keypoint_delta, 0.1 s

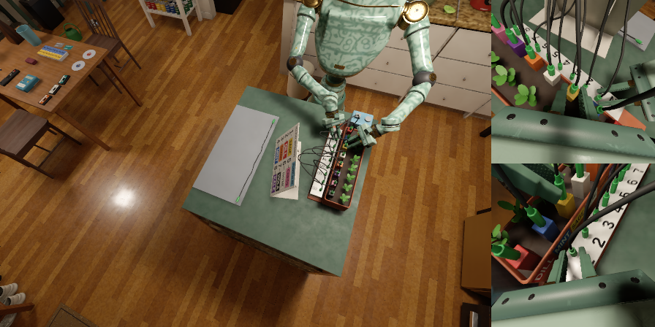R 414 1152 681, 23 70 -68, -95 1 -31, 23. L 446 1087 596, -70 70 -9, -12 0 99, 22. Base. Camera 2093, -8 90 42, 100 9 0

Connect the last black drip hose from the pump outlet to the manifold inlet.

R497483508 L513484501500500500500500500
